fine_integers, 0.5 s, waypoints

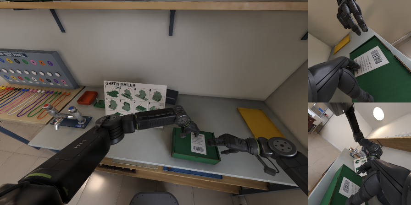R 321 -294 150, 15 45 -88, 31 82 47, 74, tips 12 -4 104, 20 82 106, 5 83 105, -8 34 55, -18 33 50. L 416 -201 92, 0 7 -100, -7 99 7, 75, tips 13 4 104, 18 -83 106, 3 -83 105, -11 -84 102, -24 -83 88. Base. Head 0 45. Camera 132 -2 644, 71 0 -71, 0 -100 0
32133,-29386,15007,5326,29290,7409,7440,1247,-414,10421,2037,8232,10556,515,8339,10488,-813,3380,5543,-1776,3283,4979,41642,-20145,9249,-1155,31351,1066,7456,1278,431,10437,1764,-8301,10569,336,-8269,10531,-1073,-8381,10177,-2357,-8333,8829,0,0,0,-47,7830

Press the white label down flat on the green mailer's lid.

35626,-31297,12219,6335,30931,-997,7467,1245,-483,10445,2039,8248,10553,515,8342,10484,-817,3390,5492,-1809,3337,4919,41716,-20005,8706,-1184,31396,1397,7534,1292,444,10435,1762,-8315,10566,326,-8410,10651,-1077,-8365,10179,-2354,-8319,8832,-2,-5,2,-52,7828
